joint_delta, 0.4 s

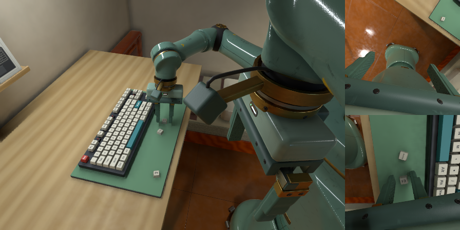R joints 114 71 -84 121 -115 105 -66, 506 -289 34, 3 17 -99, 99 -12 1, 31. L joints 158 25 -83 104 -91 129 -140, 412 76 292, 0 0 -100, 0 -100 0, 110. Torso joints 85. Base. Camera 533 227 537, -8 -72 -69, -100 8 3

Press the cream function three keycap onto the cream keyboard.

R493502488501499481506500 L497501500502500497502500 T501 B500500500
